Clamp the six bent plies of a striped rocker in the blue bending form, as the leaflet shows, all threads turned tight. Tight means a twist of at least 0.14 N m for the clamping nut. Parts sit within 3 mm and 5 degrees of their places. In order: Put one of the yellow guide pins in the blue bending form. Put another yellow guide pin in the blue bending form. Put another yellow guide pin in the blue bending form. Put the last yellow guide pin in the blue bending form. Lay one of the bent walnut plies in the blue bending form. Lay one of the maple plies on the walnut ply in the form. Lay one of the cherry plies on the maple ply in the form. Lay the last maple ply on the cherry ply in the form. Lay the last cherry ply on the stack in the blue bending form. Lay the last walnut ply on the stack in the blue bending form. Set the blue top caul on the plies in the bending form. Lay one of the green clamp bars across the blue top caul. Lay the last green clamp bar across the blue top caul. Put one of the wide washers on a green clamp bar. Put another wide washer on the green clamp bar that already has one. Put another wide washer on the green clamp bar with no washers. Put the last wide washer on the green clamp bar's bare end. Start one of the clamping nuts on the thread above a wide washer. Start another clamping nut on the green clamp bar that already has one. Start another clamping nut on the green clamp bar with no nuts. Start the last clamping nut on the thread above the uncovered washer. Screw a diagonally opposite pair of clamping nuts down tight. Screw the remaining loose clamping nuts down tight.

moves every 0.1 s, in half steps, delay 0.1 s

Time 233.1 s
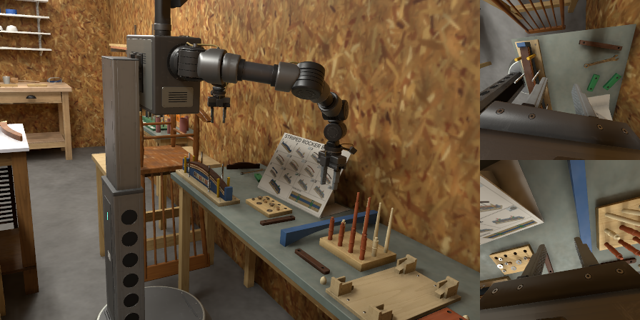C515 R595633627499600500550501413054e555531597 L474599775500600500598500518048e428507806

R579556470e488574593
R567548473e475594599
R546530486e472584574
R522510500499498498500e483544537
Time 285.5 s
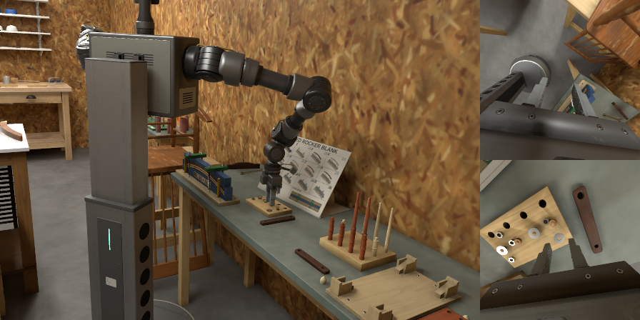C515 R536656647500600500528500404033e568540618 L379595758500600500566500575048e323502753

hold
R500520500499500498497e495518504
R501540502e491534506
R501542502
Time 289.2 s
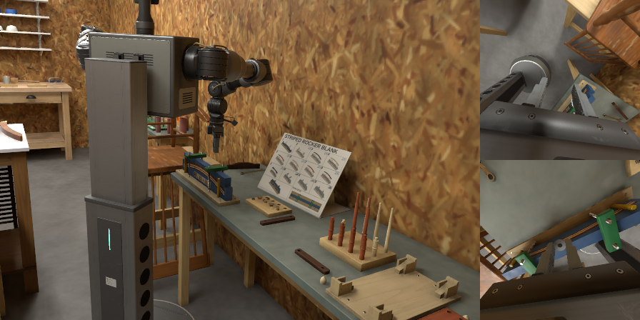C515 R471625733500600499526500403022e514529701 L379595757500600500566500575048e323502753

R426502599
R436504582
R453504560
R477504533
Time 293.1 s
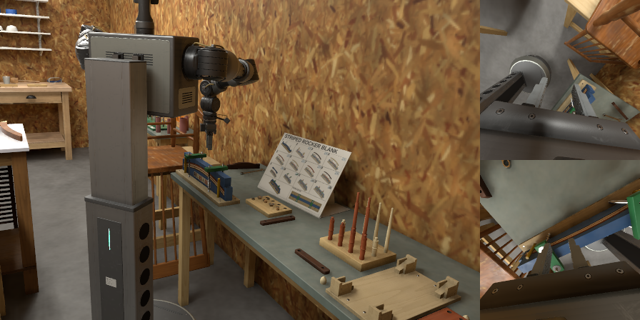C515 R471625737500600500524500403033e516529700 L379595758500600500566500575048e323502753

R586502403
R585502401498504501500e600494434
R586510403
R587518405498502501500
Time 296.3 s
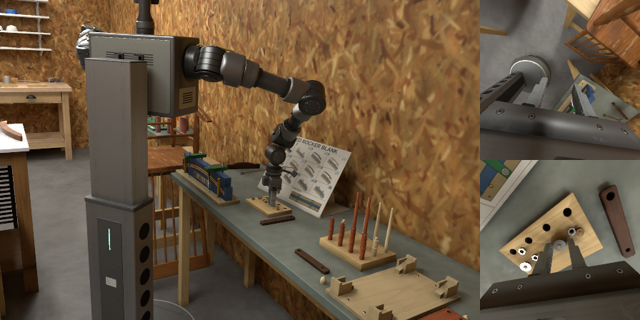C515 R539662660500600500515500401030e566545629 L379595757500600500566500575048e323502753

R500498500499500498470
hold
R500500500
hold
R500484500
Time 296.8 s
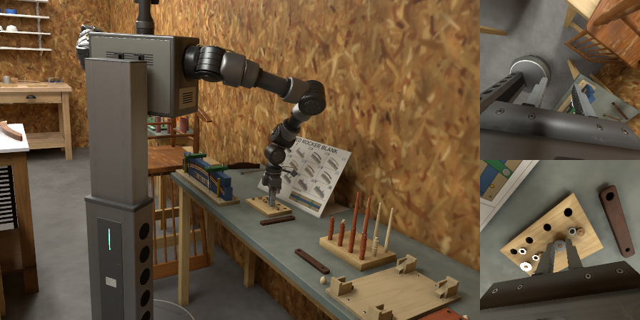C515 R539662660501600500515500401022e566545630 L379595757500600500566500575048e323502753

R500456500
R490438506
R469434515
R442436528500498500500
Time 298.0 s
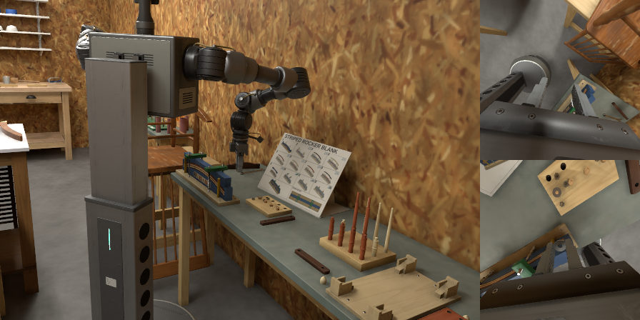C515 R498630681501600500521500402022e549534674 L379595757500600500566500575048e323502753

R384476555498496501500e395488609
R397488550498496501500e403494587
R417498540501496502500
R448504525
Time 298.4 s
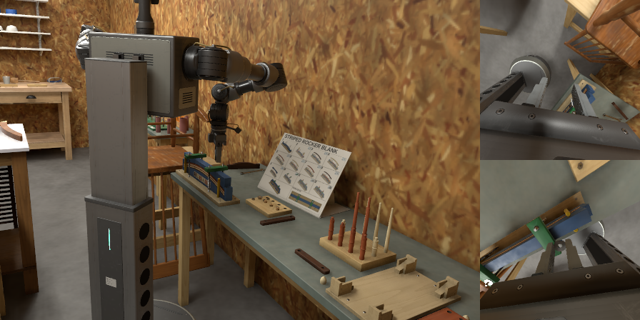C515 R475626692500600499525499403022e528532693 L379595758500600500566500575048e323502753

R478502509
hold
hold
hold
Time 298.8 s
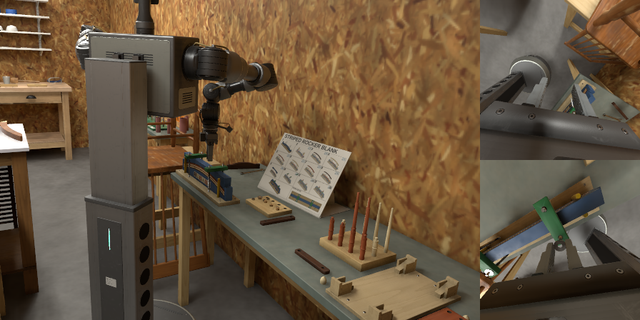C515 R470627694500600500525500403022e526533694 L379595757500600500566500575048e323502753

R500518500
R500532500499498498500
R502530499
R502518499
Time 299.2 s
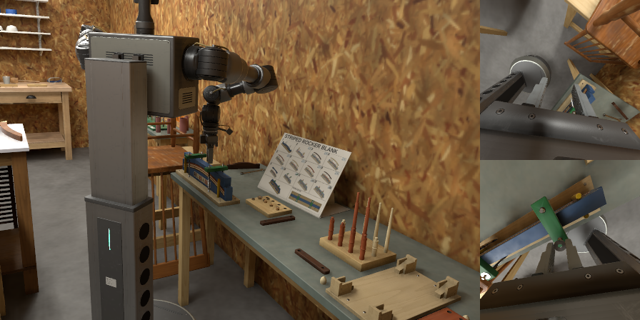C515 R470631694501600500526499404022e525537694 L379595757500600500566500575048e323502753

R502512499
R500510500
R500512500
R500512500
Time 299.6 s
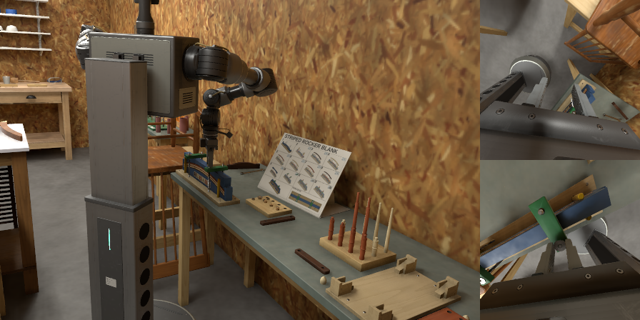C515 R471633694501600500526500404022e525539693 L379595757500600500566500575048e323502753

R500508500
hold
hold
hold
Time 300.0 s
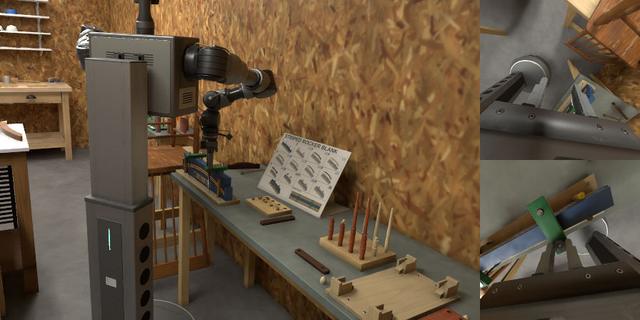C515 R471635694501600500526500403022e525540693 L379595757500600500566500575048e323502753

R500498500500500500511
hold
R500500500
hold
R500486500
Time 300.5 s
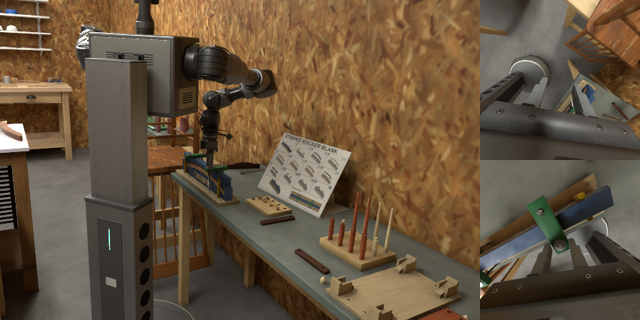C515 R471635694500600500526500403033e525540693 L379595757500600500566500575048e323502753

R502460499
R517452495500504500500
R547462488500510500500
R580482479500514500500
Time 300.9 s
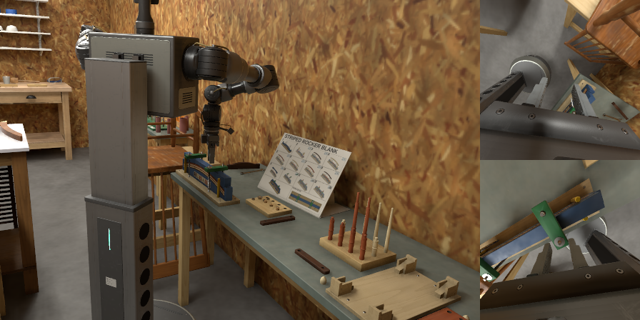C515 R475627693501600500523500403033e530533692 L379595758500600500566500575048e323502753

R610500473501520502500e598486417
R624522469501524502500e603498398
R624544469500524500500
R615560471500522500500
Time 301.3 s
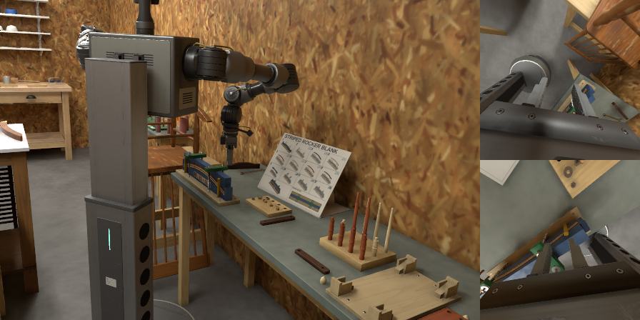C515 R499631687500600500507500400033e550533672 L379595757500600500566500575048e323502753

R611570470500522500500
R607574472500520500500
R600576475500518500500e529526423
R579572481502514499500
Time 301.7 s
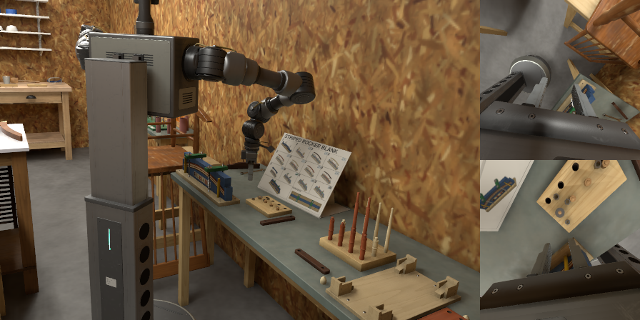C515 R521646681499600499493499400033e561540651 L379595757500600500566500575048e323502753

R546564490502508499500
R519546494500504500500
hold
R498502501
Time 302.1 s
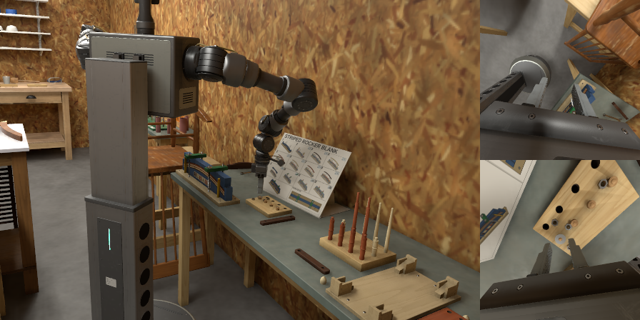C515 R528656680499600500489500401033e561545648 L379595757500600500566500575048e323502753

hold
hold
R501516497499502498497
R501530497
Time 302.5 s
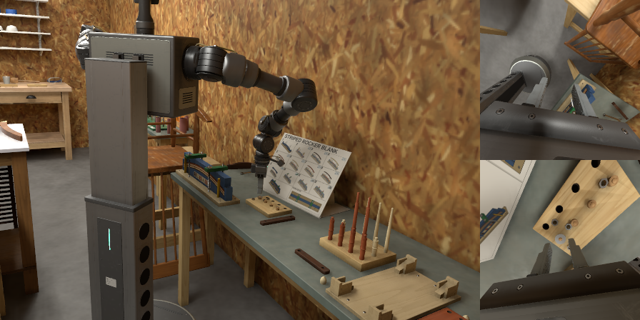C515 R528657680500600500488500401033e561545648 L379595757500600500566500575048e323502753

R499532498
R500524500502500499500
R499514498
hold
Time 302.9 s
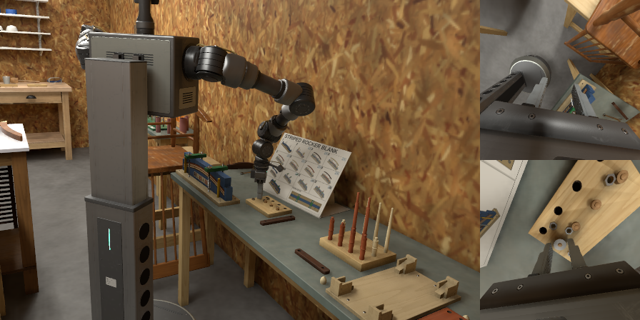C515 R528662679501600500488500401030e559549648 L379595757500600500566500575048e323502753

hold
hold
R500500500500500500470
hold
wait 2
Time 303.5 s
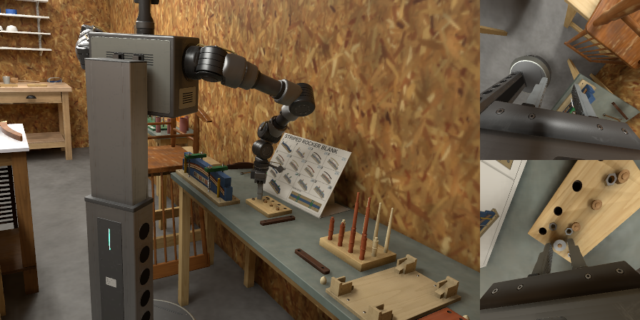C515 R528662679501600500488500401023e559549648 L379595757500600500566500575048e323502753

hold
hold
R500494500
R500468500
R496440501
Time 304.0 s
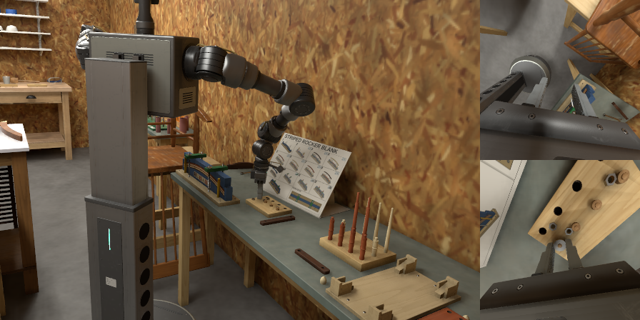C515 R528661679501600500488500401022e560547648 L379595757500600500566500575048e323502753

R479424513500494500500e508454514
R456420524498488501500e497454540
R431420539498482501500e481460566
R415424547498478501500e468466582
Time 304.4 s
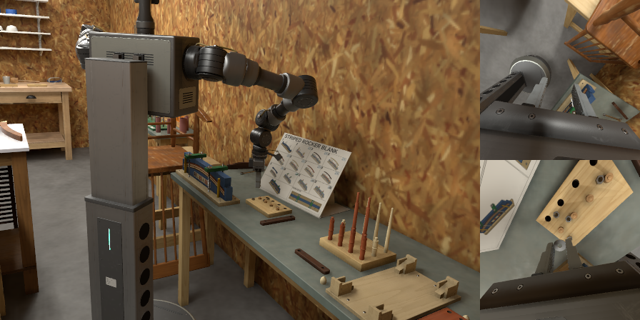C515 R522646682500600500493500400022e560538654 L379595757500600500566500575048e323502753

R404424552500476500500e458464593
R403428552500476500500e445464598
R401440553500474500500e431468601
R402458550498476501500
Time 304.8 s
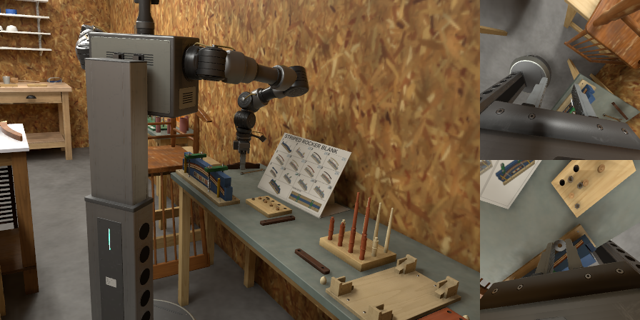C515 R502630694500600501511500401022e549531674 L379595757500600500566500575048e323502753

R414480543498478501500
R433498536500482500500
R463506519
R490502506
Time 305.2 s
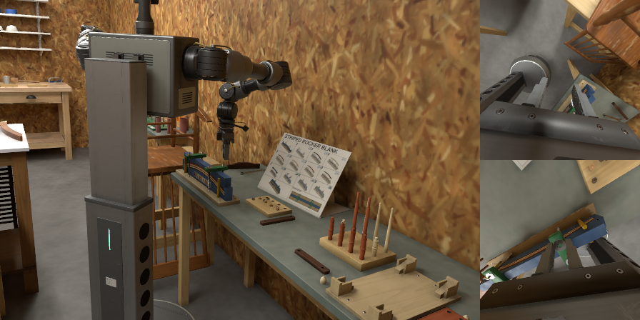C515 R485627702500600500526499403022e537531687 L379595758500600500566500575048e323502753

hold
hold
hold
R500510500
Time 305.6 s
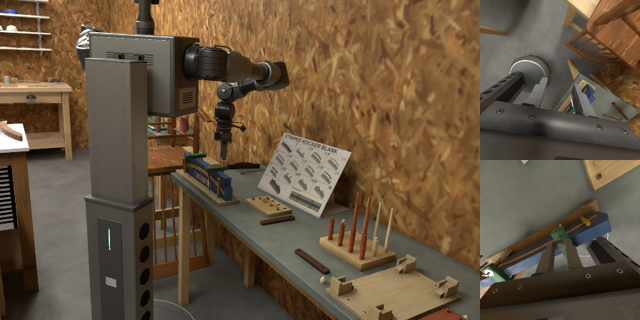C515 R485627702500600500525500403022e537531687 L379594757500600500566500575048e323502753

R499520498
R499524498500498500500
R501522497
R501514497
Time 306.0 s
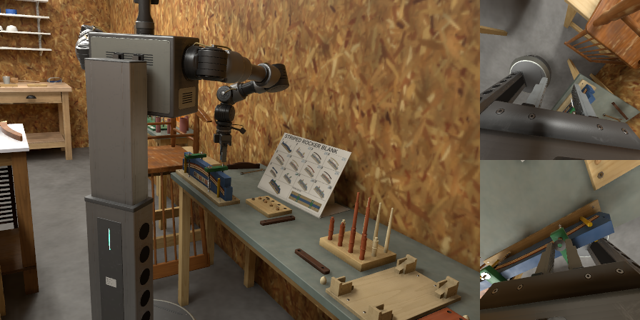C515 R485631702500600500526500403022e536534686 L379595757500600500566500575048e323502753

hold
hold
hold
R500502500
R501504502499502503500
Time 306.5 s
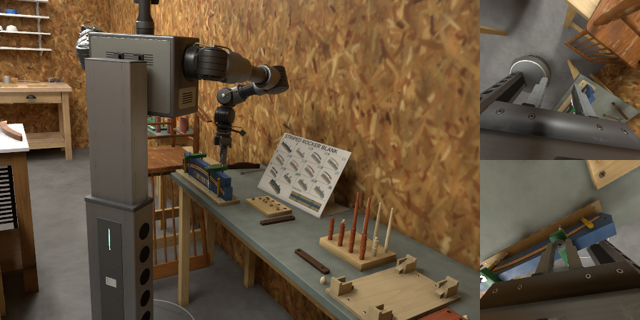C515 R485632702500600500526500403022e537535686 L379595757500600500566500575048e323502753

R500506500
R500508500500500500500
R500512500
R500512500
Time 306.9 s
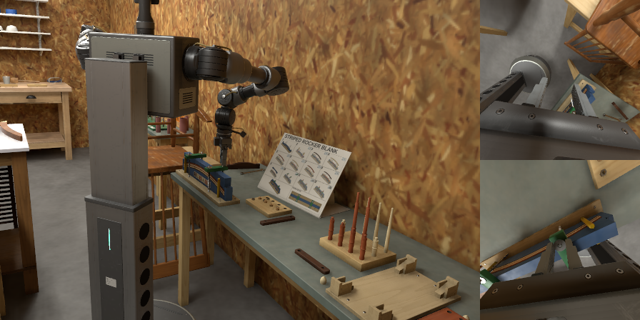C515 R485633702500600500526500403022e536536686 L379595757500600500566500575048e323502753

R500508500
hold
R500500500
hold
hold
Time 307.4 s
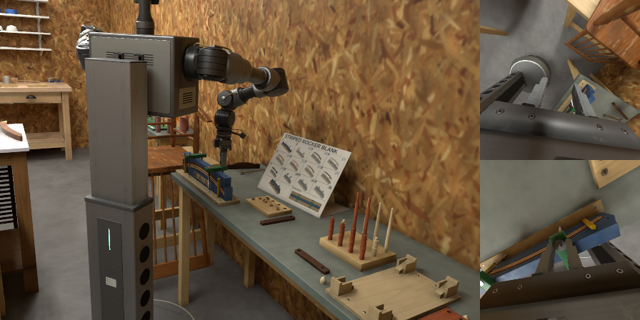C515 R485635702500600500526500403022e536537686 L379595757500600500566500575048e323502753

R500500500500500500511
hold
hold
hold
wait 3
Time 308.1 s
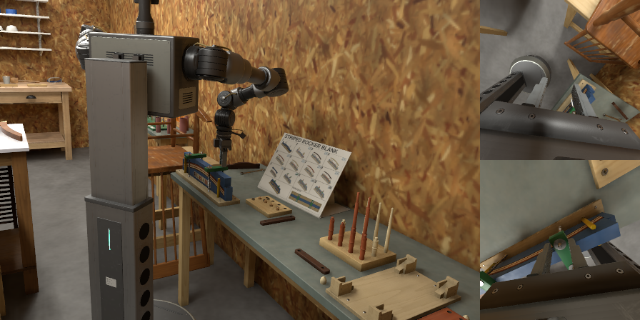C515 R485635702500600500526500403033e536537686 L379595757500600500566500575048e323502753

hold
R500486500
R500462500
R510452494500486500500e516458496
R528464478500464500500e526462483
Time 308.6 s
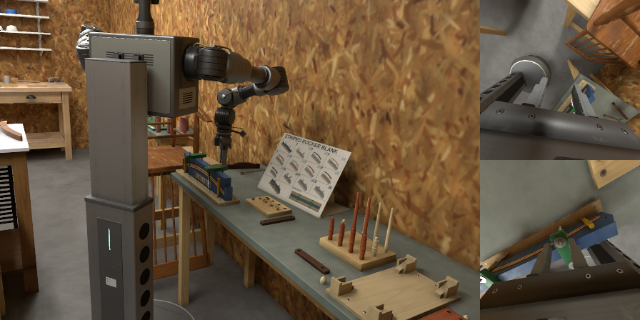C515 R485630702500600500527500404033e538532686 L379595757500600500566500575048e323502753

R546482464500440500500e540472466
R562500456500418500500
R572520449500404500500
R573542447500400500500
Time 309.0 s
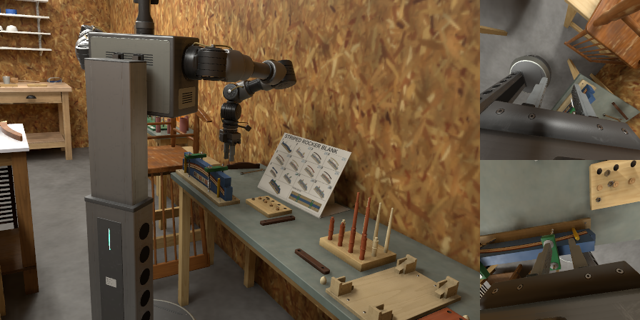C515 R495627695500600500569500427033e548529676 L379595757500600500566500575048e323502753

R574558444500398500500
R573568445500398500500e545532424
R571574447500400500500e538528429
R569578451502404499500e532544420
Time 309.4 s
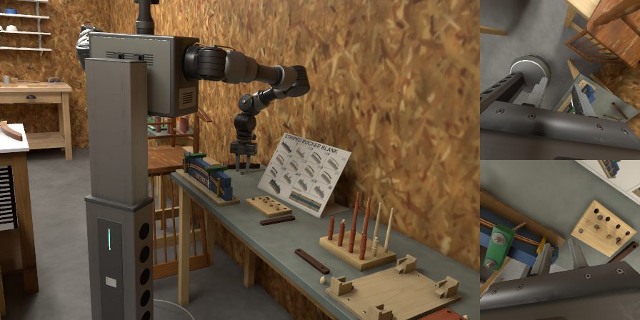C515 R511640683500600499600500492033e557535660 L379595757500600500566500575048e323502753

R555576460502424499500e522550431
R531566475500456500500
R513546490500480500500
R502520499
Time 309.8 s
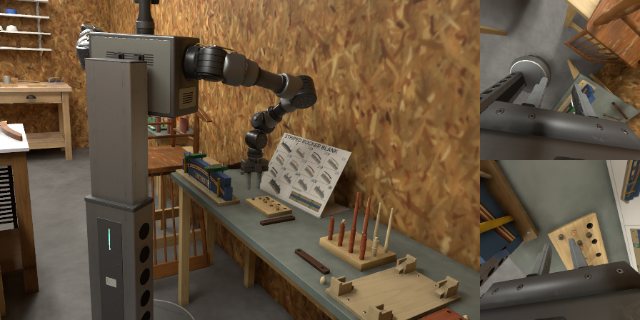C515 R521655676500600499593500536033e560544651 L379594757500600500566500575048e323502753

hold
hold
hold
R501518497500500500486
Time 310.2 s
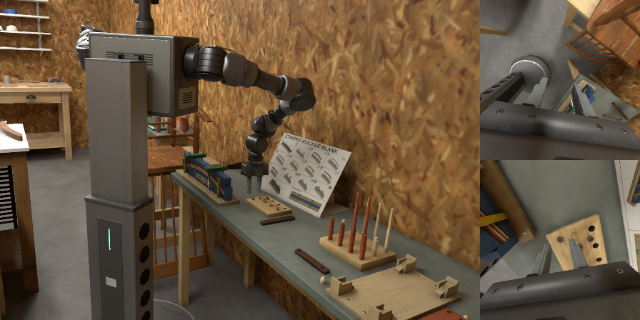C515 R521656676500600500593500537033e560544651 L379595757500600500566500575048e323502753

R501536497
R501540497
R500530500502500499500
R500516500
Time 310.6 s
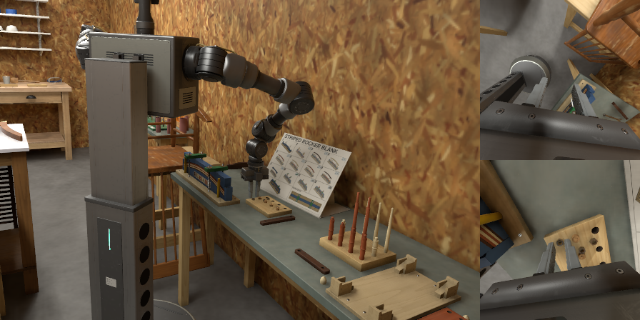C515 R521662676500600500593500537019e558549651 L379595757500600500566500575048e323502753

hold
hold
hold
hold
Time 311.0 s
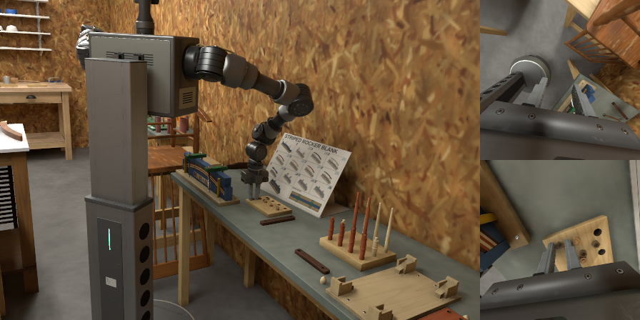C515 R521664676500600500593500537019e558550651 L379595757500600500566500575048e323502753

R500500500500500500481
hold
hold
hold
hold
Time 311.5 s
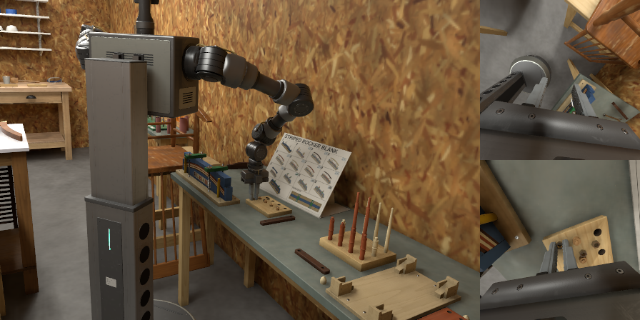C515 R521664676500600500593500537012e558550651 L379595757500600500566500575048e323502753

hold
R498482501
R498452501
R490426508500496500500
R476416521500488500500
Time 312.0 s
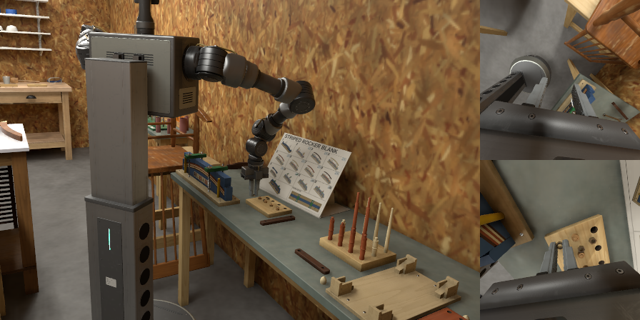C515 R520655676500600501592500538012e560544651 L379595757500600500566500575048e323502753

R456414540498476501500e486448557
R436416556498464501500e468446586
R423422566497456499500
R418426570499454498500
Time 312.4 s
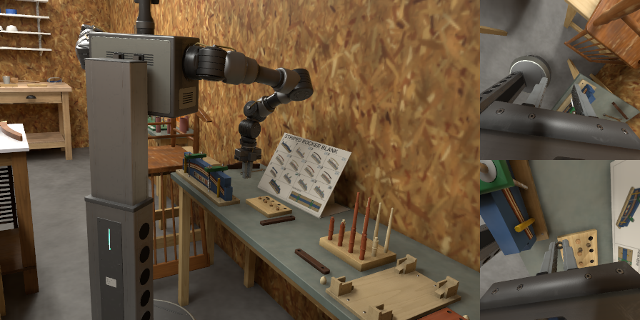C515 R508637687500600500581500559012e555534666 L379595757500600500566500575048e323502753

R413434574500452500500
R410444577500450500500
R406462581500448500500
R403480585500446500500
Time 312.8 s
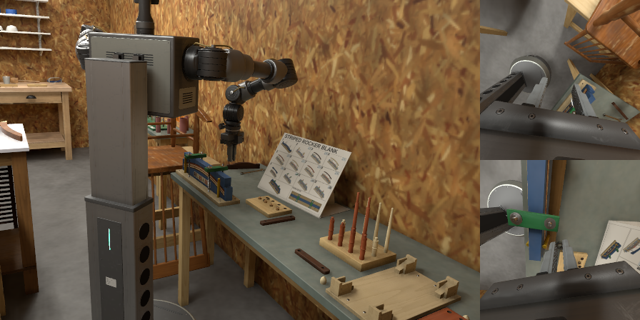C515 R489626703500600500554500584012e539526686 L379594757500600500566500575048e323502753

R399494586500444500500e396490579
R399498586500444500500e389488573
R401500585500444500500
R403500585500446500500
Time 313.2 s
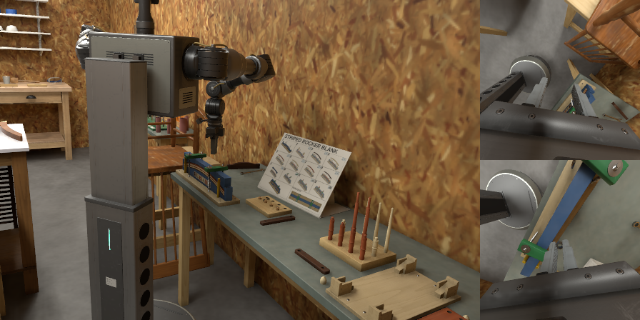C515 R468625721500600499516501599012e516524701 L379595757500600500566500575048e323502753

R403500585501446502500
R403502585501444502500
R412504576503450501500
R430504561502460499500
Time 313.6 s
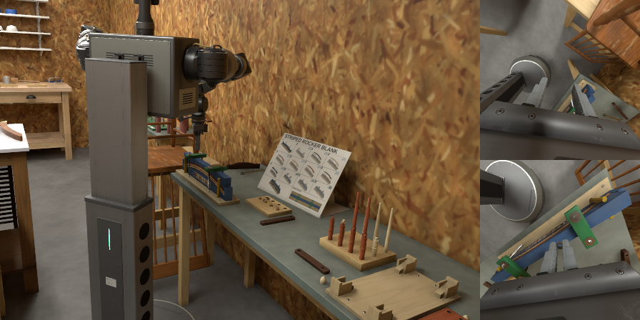C515 R448626739500600499477501597012e491524709 L379595757500600500566500575048e323502753

R456502540502474499500
R481500516
hold
hold
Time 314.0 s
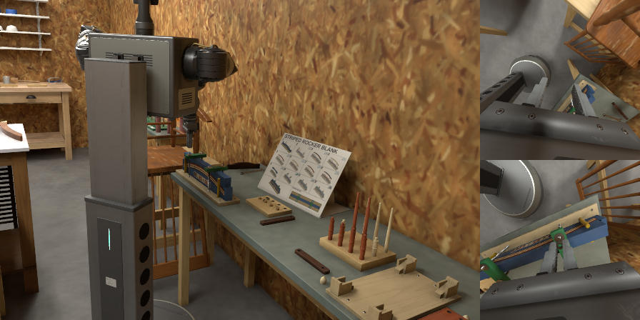C515 R442626744500600500466500594012e482525710 L379595757500600500566500575048e323502753

hold
hold
hold
R500508500500476500500
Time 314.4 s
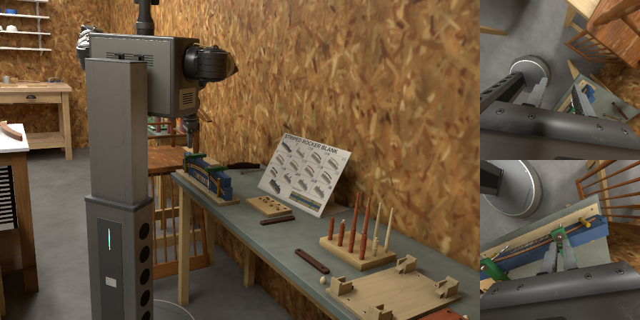C515 R442626744500600500466500594012e482525710 L379595757500600500566500575048e323502753

R502516499500450500500
R502520499500440500500
R500520500500444500500
R500518500500464500500
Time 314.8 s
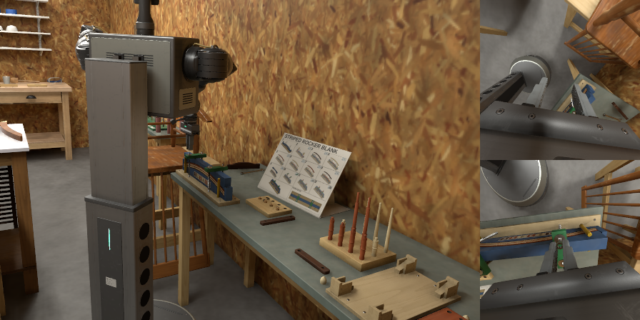C515 R442630744500600500433500575012e479525710 L379595757500600500566500575048e323502753

R500514500
R500512500
R500512500500500500500
R502508499
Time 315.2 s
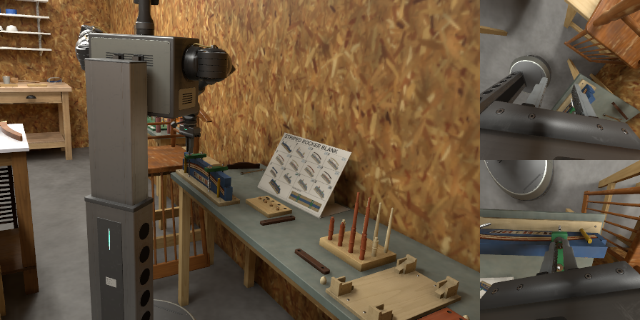C515 R442633744500600500429501570012e478526710 L379595757500600500566500575048e323502753

R500504500
hold
hold
R500502500500548500500
R500502500500596500500
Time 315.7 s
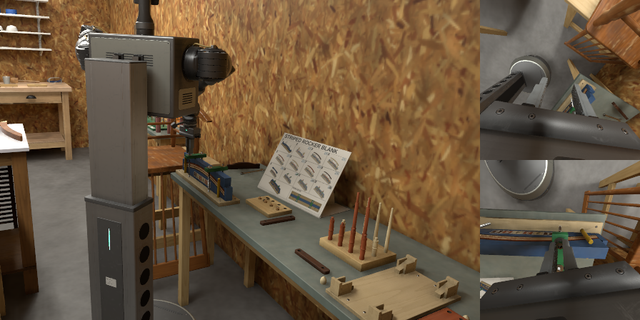C515 R442633744500600500431500573012e479527710 L379595757500600500566500575048e323502753

R500502500501616502500
R500502500500618500500
R500502500500620500500
R499502498502618499500
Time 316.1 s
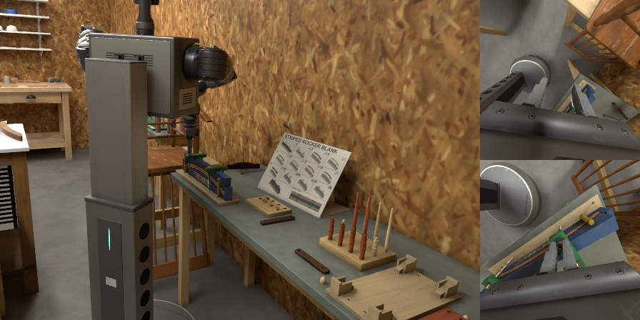C515 R442633744500600499507501600012e482534709 L379595757500600500566500575048e323502753

R499502498500618500500
R499502498500618500500
R499502498500618500500
R497502499500620500500
